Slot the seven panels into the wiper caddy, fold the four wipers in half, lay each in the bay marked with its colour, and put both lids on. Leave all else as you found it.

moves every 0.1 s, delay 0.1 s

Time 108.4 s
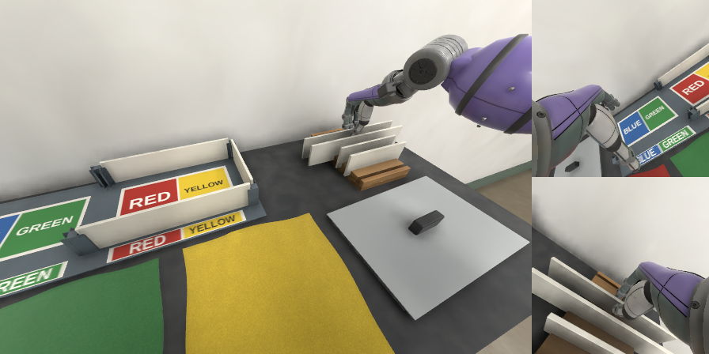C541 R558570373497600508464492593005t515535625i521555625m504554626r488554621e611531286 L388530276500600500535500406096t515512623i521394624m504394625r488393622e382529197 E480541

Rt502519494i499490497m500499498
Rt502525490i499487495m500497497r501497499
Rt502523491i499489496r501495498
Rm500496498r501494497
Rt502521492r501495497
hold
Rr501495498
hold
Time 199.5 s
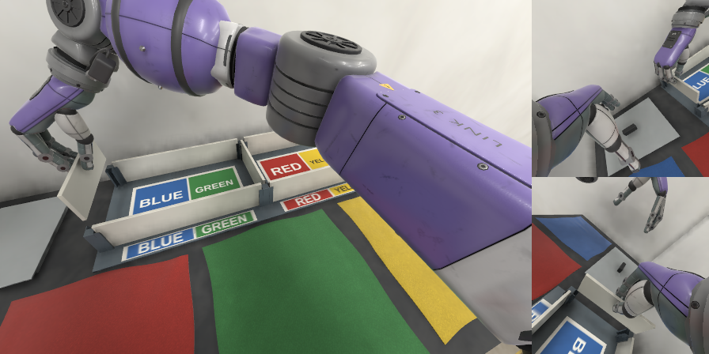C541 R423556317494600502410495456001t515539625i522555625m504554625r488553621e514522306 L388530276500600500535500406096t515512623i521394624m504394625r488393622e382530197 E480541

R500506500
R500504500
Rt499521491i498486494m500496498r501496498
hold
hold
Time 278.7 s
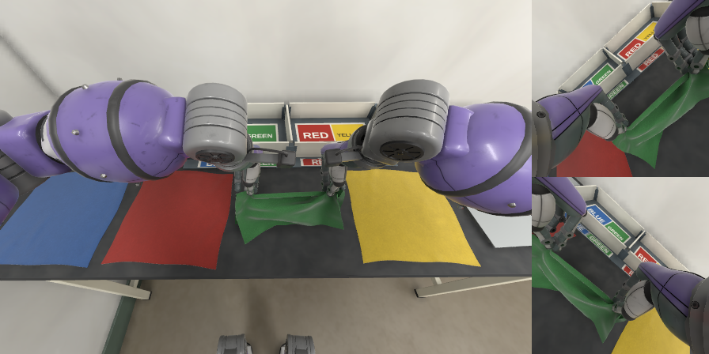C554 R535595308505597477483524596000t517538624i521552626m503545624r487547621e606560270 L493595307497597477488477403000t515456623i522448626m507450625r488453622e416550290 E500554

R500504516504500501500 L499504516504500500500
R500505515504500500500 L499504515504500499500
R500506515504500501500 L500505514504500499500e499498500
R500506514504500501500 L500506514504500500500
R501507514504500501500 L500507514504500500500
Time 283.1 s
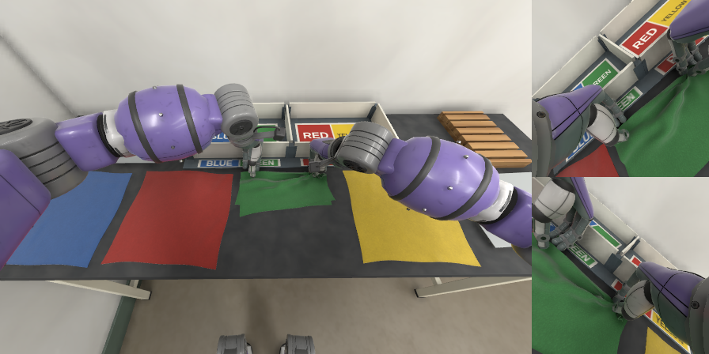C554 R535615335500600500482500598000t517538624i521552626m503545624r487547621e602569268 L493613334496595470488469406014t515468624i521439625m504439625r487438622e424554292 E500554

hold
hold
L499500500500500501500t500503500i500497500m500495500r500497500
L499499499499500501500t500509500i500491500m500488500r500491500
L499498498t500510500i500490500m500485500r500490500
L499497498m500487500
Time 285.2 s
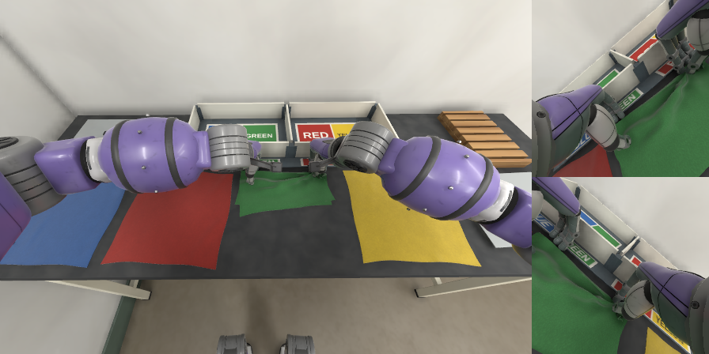C554 R535615335500600500482500598000t517538624i521552626m503545624r487547621e602569268 L493615331500600500488500401035t515478624i521428625m503428626r487427622e417558287 E500554

hold
L500501499
hold
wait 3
L500501501499500500500
L500503501497500500500
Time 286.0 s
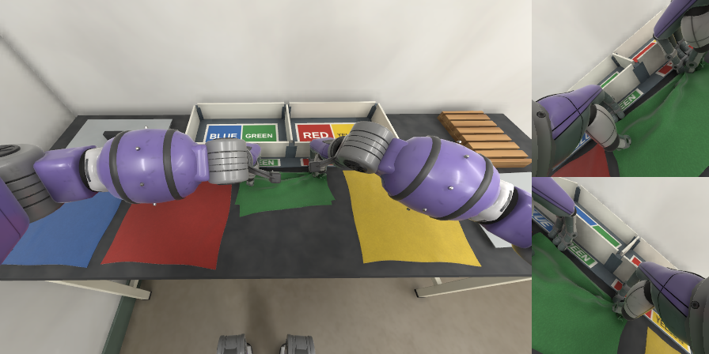C554 R535615335500600500482500598000t517538624i521552626m503545624r487547621e602569268 L492615331500600505488505401035t515478624i521428625m503428626r487427622e416560286 E500554

L500504501496500500500
L500504501496500500500
hold
hold
Lm501499500
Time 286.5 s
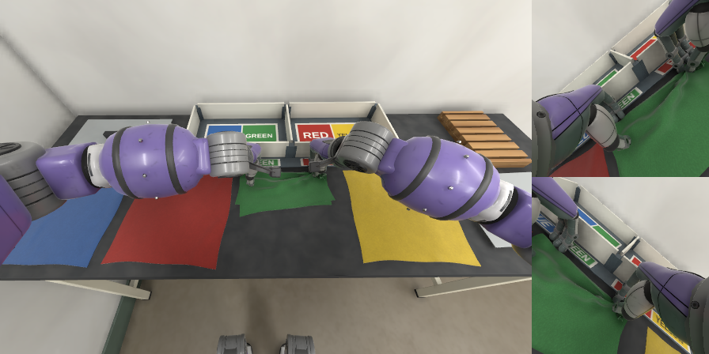C554 R535615335500600500482500598000t517538624i521552626m503545624r487547621e602569268 L493616332500600500488500401035t515478624i521428625m504428625r487427622e416559286 E500554

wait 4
L500502500t501501501
hold
hold
hold
Lt501496500i500502500m500503500r500504500
Lt501494500i500505500m500505500r500506500
Lr500506500
Lt501493499i500505500m500505500r500506499
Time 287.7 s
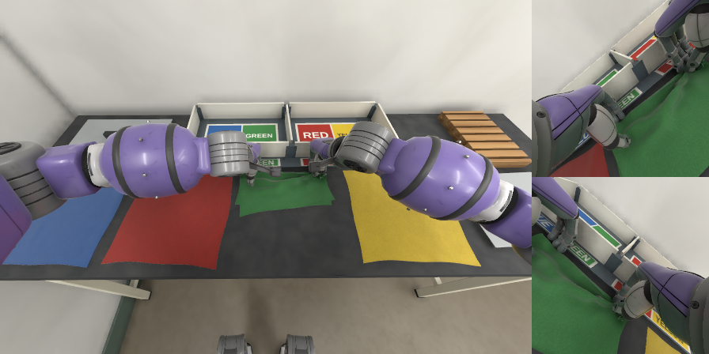C554 R535615335500600500482500598000t517538624i521552626m503545624r487547621e602569268 L493616332500600500488500401031t514477625i521431625m504432625r487432622e416559287 E500554

L499502500t501492499i500505500m499505500r500506499
Li500505500m499505500r500506500
Lt500495500i500506500m500505500r500505500
Lt500496500i500506500m500505500r500505500
L500503499t500496500i500507500m500506500r500505500
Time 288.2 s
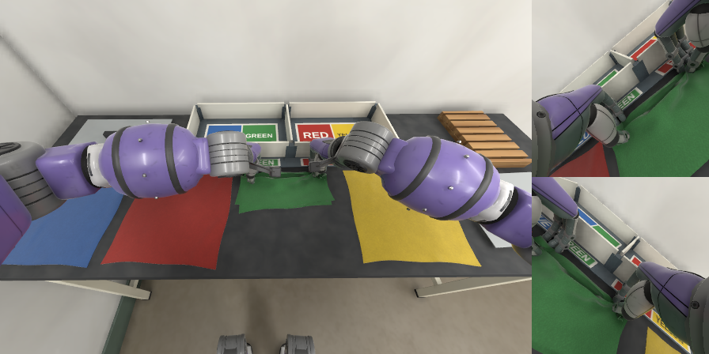C554 R535615335500600500482500598000t517538624i521552626m503545624r487547621e602569268 L493616332500600500488500401018t515470625i521436626m504439626r487441622e416559286 E500554

Lt500495500i500508499m500506500r500505500
Lt500495500i500509499m500506500r500505500
Lt500494500i500509499m500506500r500505500
Lt500493499i500508499m500506499r500505500
L499502499i500508498m500507499r500505500
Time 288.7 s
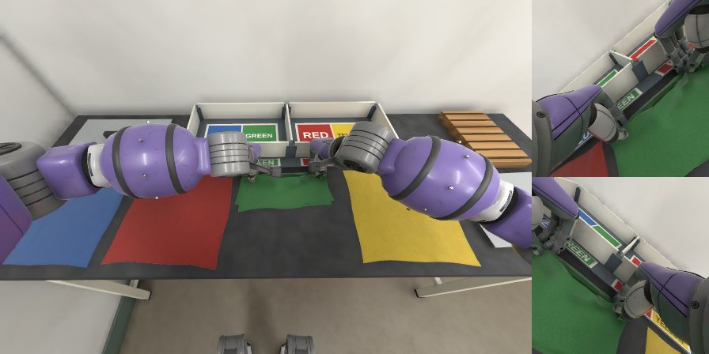C554 R535615335500600500482500598000t517538624i521552626m503545624r487547621e602569268 L493616332500600500488500401006t514466625i521445626m504446626r487449622e416559286 E500554

Lt501498499i500507498m500507499
Lt502484495i499509497m501505497
L499503500t504470487i498516493m501508494
Lt505461480i497521489m502510493
hold
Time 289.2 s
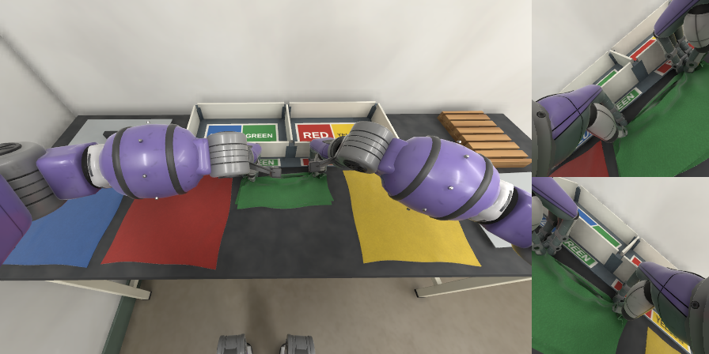C554 R535615335500600500482500598000t517538624i521552626m503545624r487547621e602569268 L493616331500600500488500401000t513462624i518449626m504451625r487453622e416559286 E500554

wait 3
L499502501
hold
L499503502
L499502502
L499502503
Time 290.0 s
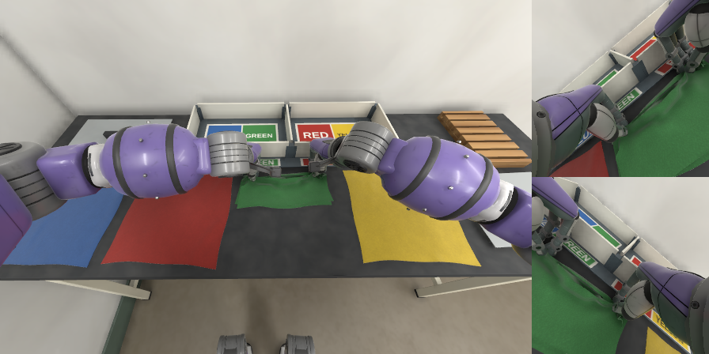C554 R535615335500600500482500598000t517538624i521552626m503545624r487547621e602569268 L493616332500600500488500401000t515462624i521450625m508449626r487453622e416560286 E500554

L500502504
hold
L500502503
L499502503
L499502504
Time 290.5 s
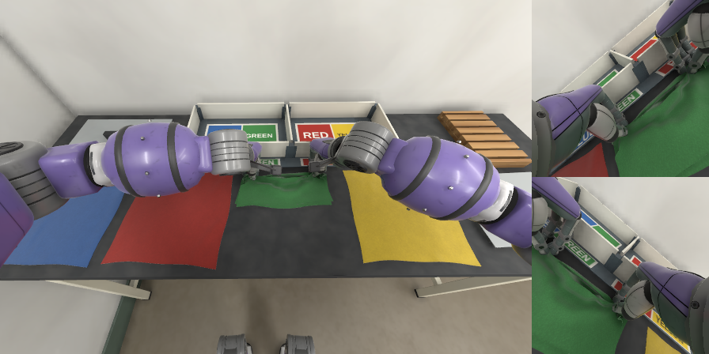C554 R535615335500600500482500598000t517538624i521552626m503545624r487547621e602569268 L493616333500600500488500401000t515462624i521450625m508449626r487453622e417559287 E500554

L500502504
L500502504
hold
hold
L499502502
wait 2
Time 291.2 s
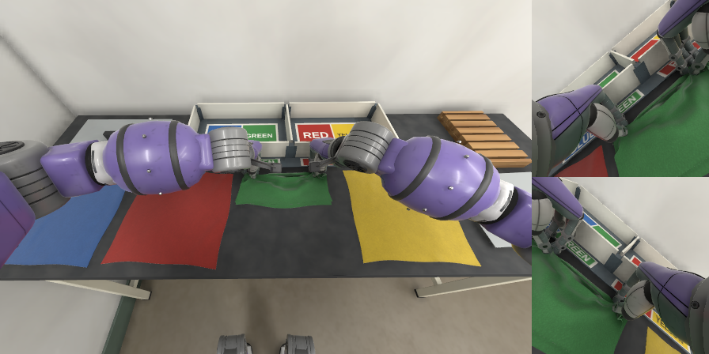C554 R535615335500600500482500598000t517538624i521552626m503545624r487547621e602569268 L493616334500600500488500401000t515462624i521450625m508449626r487453622e417559287 E500554

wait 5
R500498500 L499500501
R500494500501500500500 L499497500
R501490500 L500491500
R501486500 L500486499501500500500
R500482499501500501500 L500482499
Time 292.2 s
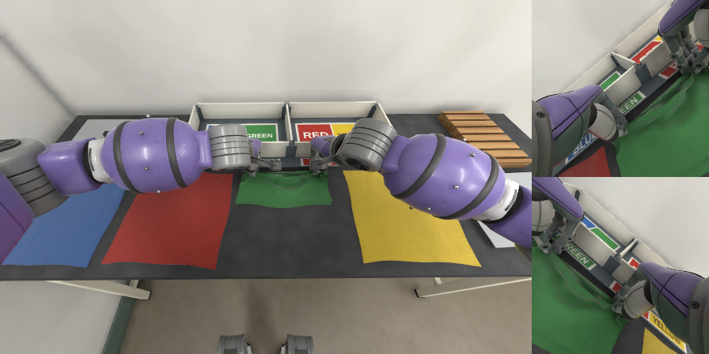C554 R535612334500600501482499598000t517538624i521552626m503545624r487547621e603568268 L493613334500600500488500401000t515462624i521449625m508449626r487453622e417559287 E500554

R500478499 L500478499501500500500
R500476499 L500475499501500500500
R499476499501500500500e502489505 L500476498501500500500e498487503
R499476499e502489505 L500476499501500500500e498486504
R499476499501500500500e501490505 L500475499501500500500
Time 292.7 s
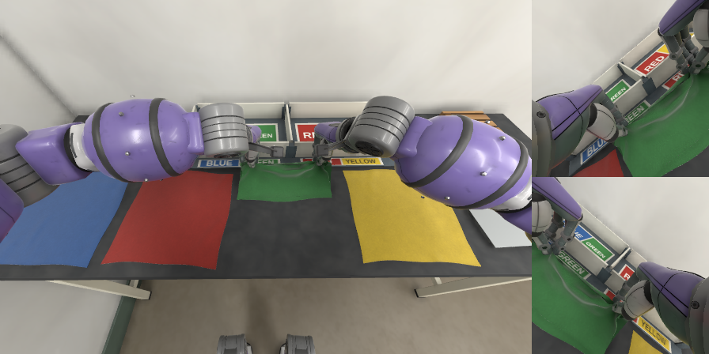C554 R535601334499600503483497598000t517538624i521552626m503545624r487547621e604564270 L493602333500600503488503401000t515462624i521449625m508449626r487453622e416554288 E500554

R497477500501500500500e500493506 L498476499501500500500
R495478501e498493508 L496477500501500500500
R492480502501500500500 L493480502501500500500
R491481503 L491481502501500500500
R489483503501500501500 L489482503
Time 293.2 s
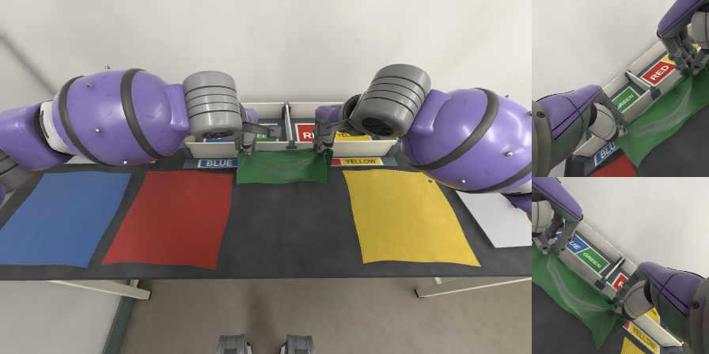C554 R532589334499600505483495598000t517538624i521552626m503545624r487547621e603560273 L491591334500600504488504401000t515462624i521449625m508449626r487453622e414548289 E500554

R487484504 L488483504501501500500
R484486505502500500500 L485485505502500500500
R482486506 L482486506
R480488506501500500500 L480488506501500500500
R479488507 L479488507
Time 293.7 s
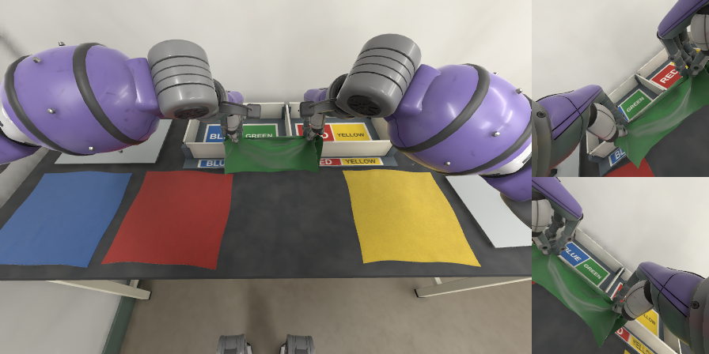C554 R525582337499600507483493598000t517538624i521552626m503545624r487547621e597559280 L483582336501600507488507401000t515462624i521449625m508449626r487453622e408544286 E500554

R479489507501500500500 L479488507501500500500
R479489507502500500500 L479488507e484490489
R479490507 L478489507501500500500
R480490508 L479490508501500500500
R481490510501500501500 L481491510501500500500
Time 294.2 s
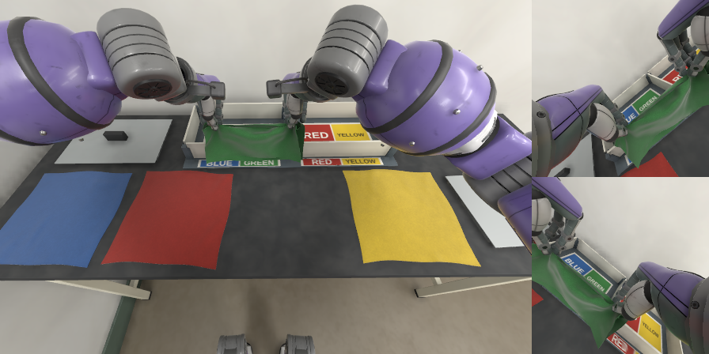C554 R514576340499600509483491598000t517538624i521552626m503545624r487547621e587558288 L472577339501600508488508401000t515462624i521449625m508449626r487453622e401540281 E500554

R483492512 L483491512
R486494514501500500500e486493509 L485494514501500500500
R488496516501500500500e487492509 L487495516
R490497519 L489498519
R491500521 L491499521
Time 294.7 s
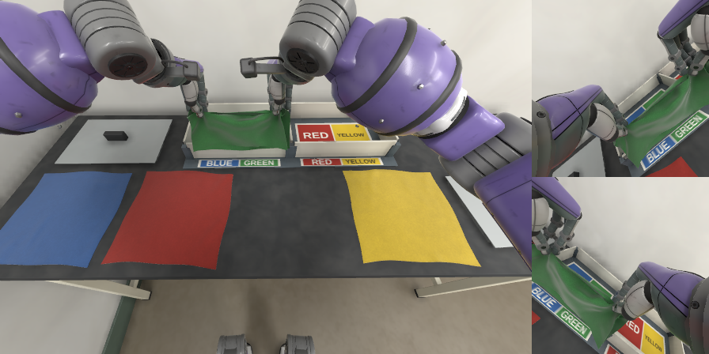C554 R506573347498600510483490598000t517538624i521552626m503545624r487547621e578554293 L464573346501600510487510401000t515462624i521449625m508449626r487453622e397538277 E500554

R493500522 L494500523
R495502521 L495501522
R496501519 L496502519
R497501516 L497502516e504498504
R498500511 L498501512
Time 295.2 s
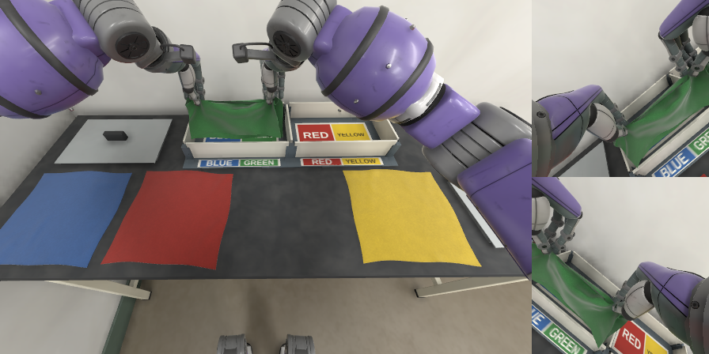C554 R503573357498600510483490598000t517538624i521552626m503545624r487547621e572553296 L461573356501600510488510401000t515462624i521449625m508449626r487453622e399538280 E500554

R499500508 L498500508
hold
L500500501
R500500500
hold
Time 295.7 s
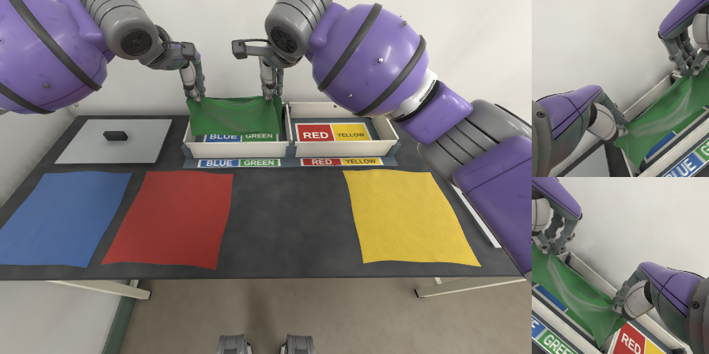C554 R503573361498599510483490598000t517538624i521552626m503545624r487547621e570552297 L461574360501600510487510401000t515462624i521449625m508449626r487453622e401538281 E500554

hold
hold
hold
hold
hold
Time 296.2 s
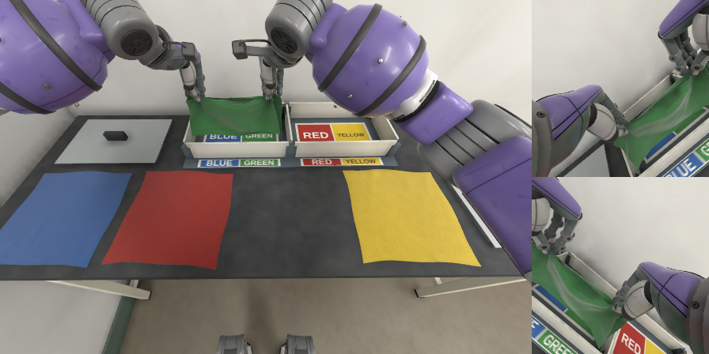C554 R503573361498599510483490598000t517538624i521552626m503545624r487547621e571552297 L461574360501600510488510401000t515462624i521449625m508449626r487453622e401538281 E500554

hold
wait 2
R500501501 L499501502
R499502503 L499502503
R499504505 L500503505
R499505507 L500504507
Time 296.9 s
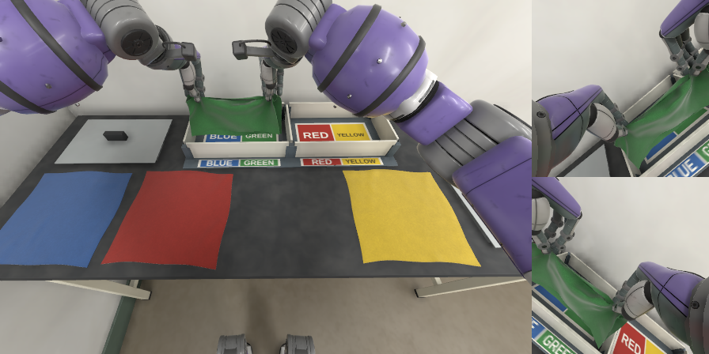C554 R503573361498599510483490598000t517538624i521552626m503545624r487547621e570552297 L460574361501600510488510401000t515462624i521449625m508449626r487453622e401538281 E500554

R500507509 L500506509500500499500
R499508510 L500508510
R499510509 L500510509
R500512507 L500512507501500500500
R500514504500501500500 L500513503
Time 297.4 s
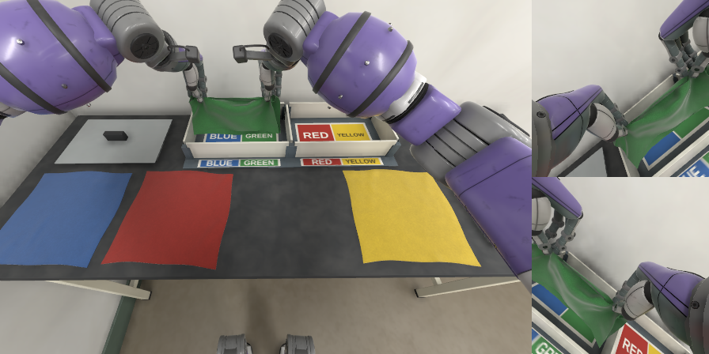C554 R502577366498599510483490598000t517538624i521552626m503545624r487547621e568553297 L461577365502600510488510401000t515462624i521449625m508449626r487453622e403540283 E500554

R500515502 L500515501
R500515500 L500515500
R500515499 L500515499
R500515499 L500515498
R500515499 L500516499
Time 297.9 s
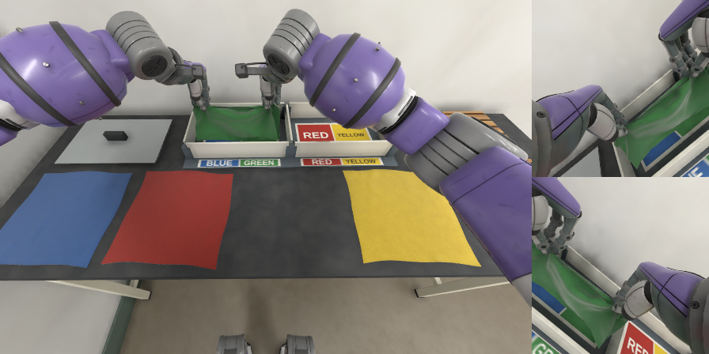C554 R502584367498599510483490598000t517538624i521552626m503545624r487547621e568557296 L460585366502599510488510401000t515462624i521449625m508449626r487453622e403543283 E500554

R500515500e502504498 L500515500
R500515501 L500515501
R500514503501500500500 L500513503501500500500e501502500
R500513504 L500512505
R500512507502500500500 L499511508502500500500
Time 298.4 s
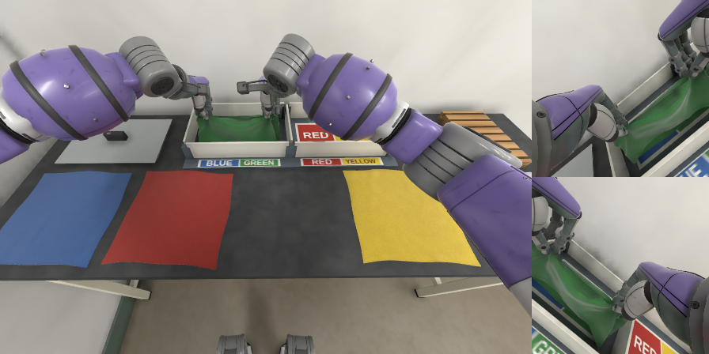C554 R502592367498599510483489598000t517538624i521552626m503545624r487547621e568560295 L460592366502599511488511401000t515462624i521449625m508449626r487453622e404546282 E500554

R500511509 L499511509
R500510510502500500500 L500511511502500499500
R500510511503500500500 L501510512503500499500
R500510512503500501500 L500509512
R500510512503500501500 L499510511503500500500
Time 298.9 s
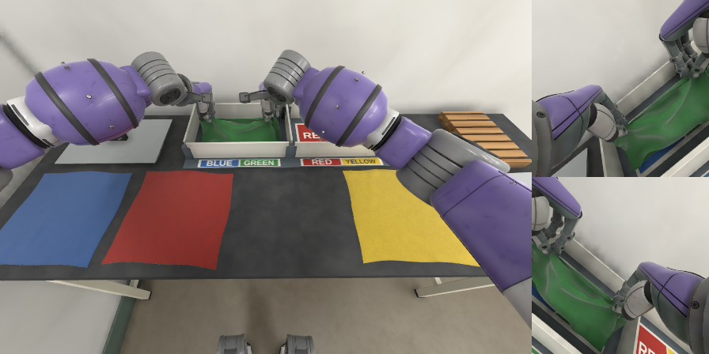C554 R502598372498599514483486598000t517538624i521552626m503545624r487547621e566562294 L460598371502599514488514402000t515462624i521449625m508449626r487453622e406549283 E500554

R500510511 L500511510503500500500
R500511510503500500500 L500511509503500500500
R500512509503500501500 L500511509503500500500
R501513508503500501500 L500513508503500500500
R500513507503500501500 L501514507503500499500
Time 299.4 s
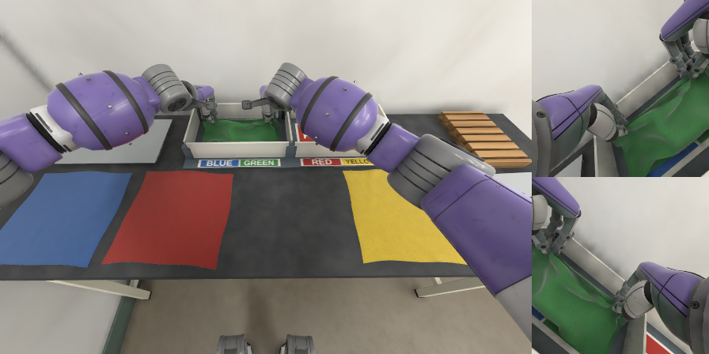C554 R502603377497598518483482597000t517538624i521552626m503545624r487547621e564564294 L460603376502598519488519403000t515462624i521449625m508449626r487453622e409552285 E500554

R500514507503500500500 L499514507503500499500
R500513506503500500500 L499513507503500499500
R500513506503500500500 L500512506503500500500
R500512505503500501500 L500511505503500500500
R500510505 L500509504
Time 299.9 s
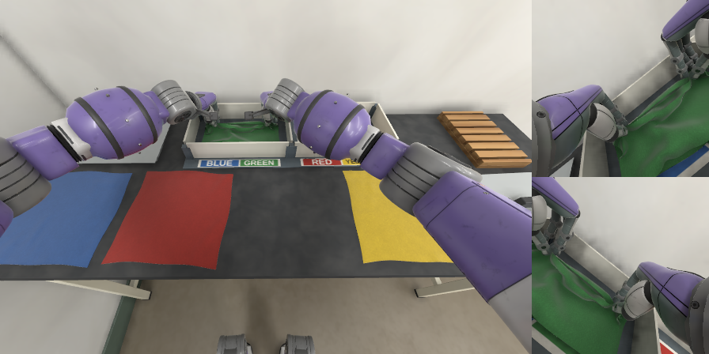C554 R502610381496597523483477596000t517538624i521552626m503545624r487547621e561567293 L460610380503597524488524404000t515462624i521450625m508449626r487453622e412557285 E500554

R500506503502500500500 L500506503
R500504502 L500505502501500500500
R500503501501500500500
hold
hold
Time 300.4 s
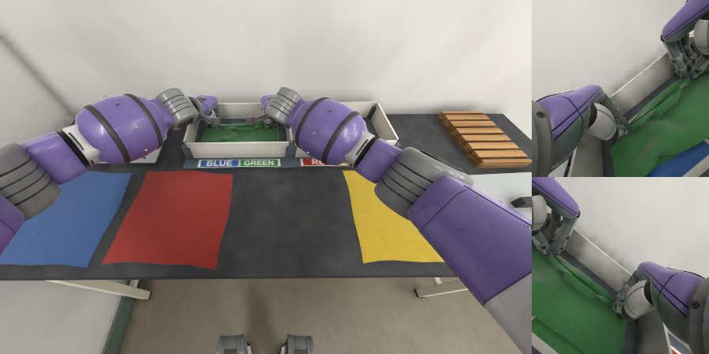C554 R502613383496597526484474595000t517538624i521552626m503545624r487547621e560568292 L460613382504597526488526404000t515462624i521450625m508449626r487453622e413559285 E500554

Rt503535482
Rt501526488i498482491m502497497r500504500 Lt504472487i498514493m496507495r500497500
Rt499508497i499499499m501508500r500511501 Lt501491496i500498499m496497498r500490501
Rt498495500i500508499m500514501r500516501 Lt501505500i501492500m498491500r499484501
Rt498492501i500509499m500514501r500511500 Lt503508501i503490500m499490501r500489500
Rt498490502i500509499m501511501 Lt502510502i502491500m499491501
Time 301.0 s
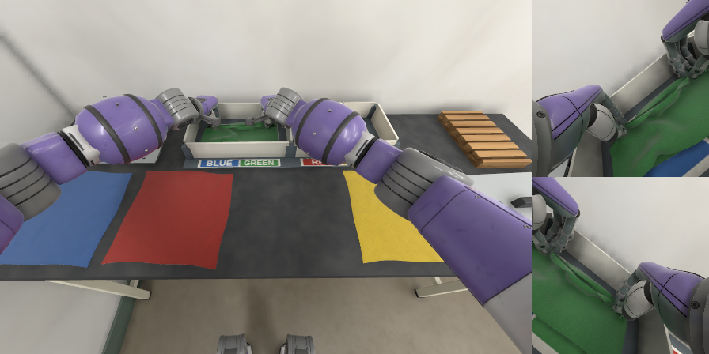C554 R502614383496597526484474595000t516539623i521555626m504553624r487557622e560569292 L460613382504597526488526404000t514460623i520445625m504445624r487443622e413559285 E500554

Rt499492501i500504500m501504500 Lt500505501i501496500m499497500
Rt499496501 Lt500501500
Ri500499500 Li499501500
Rt500498501i500499500
R500500500 Li500501500
R500498500 L501498500
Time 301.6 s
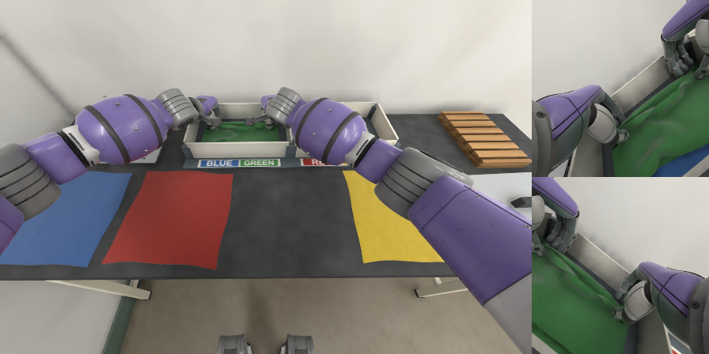C554 R502613383496597526484474595016t515531625i521562625m504562625r487562622e560569292 L460613382504597526488526404015t515468624i521438625m503438625r487438622e413559285 E500554

R500495499t500499500 L500494500
R500489499 L500489499
R500484498499500500500t500501500e506491504 L500485498499500500500e495489502
R500481498498500500500t500502500 L500482497498500501500
R500480497497500500500 L500480497497500501500
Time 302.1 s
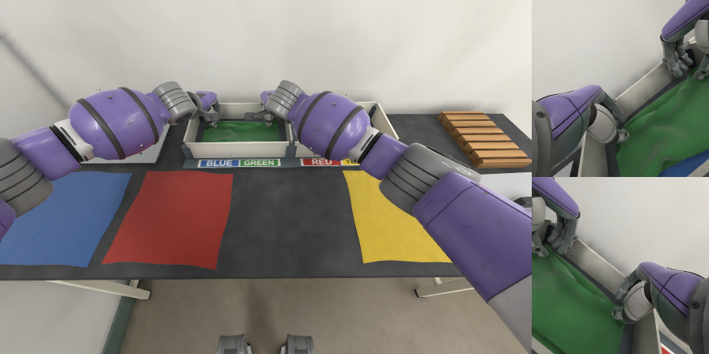C554 R502608382496597525484475595017t515531625i521562625m504562625r487562622e561567293 L460609381504597525488525404015t515468624i521439625m503438625r487438622e412557285 E500554

R500480496496500499500 L500480496496500501500
R500480496495500499500 L500480496495500500500
R500482496495500499500 L500482496495500500500
R500483497495500500500 L500484497495500501500
R500487497496500499500 L500487498496500501500
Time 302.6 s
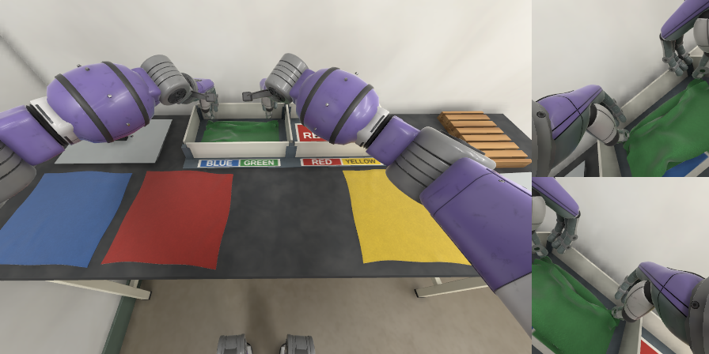C554 R502599380497598518483482597015t515532625i521562625m504562625r487562622e563562295 L460599379502598518488518402015t515468624i521439625m503438625r487438622e410551286 E500554

R500492498 L501492498
R499496499499500500500 L500496499499500500500
hold
hold
hold
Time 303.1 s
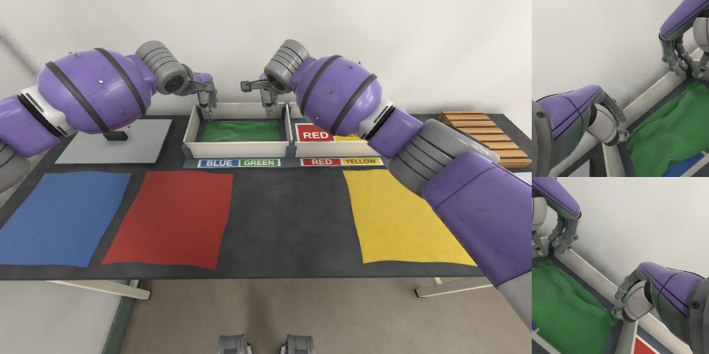C554 R502595379497599515483485597015t515532625i521562625m504562625r487562622e562559296 L460596378502599515487515402015t515468624i521439625m503438625r487438622e410548287 E500554

R500500497500501500500t500494500i500505500m500505500r500506500 L501500499500501500500t500506500i500494500m501494500r500494500
R500500494499503500500t500489500i500511500m500510500r500510500 L501500498499502500500t500511500i500489500m501489500r500490500
R499500489499505500500r500509500 L501500496499504500500r500490500
R498499485498507500500 L501499495499505501500m500495500
R498499481498509500500r500502500 L502499494498507501500
R498498478498511500500e501503499 L502498493498509501500
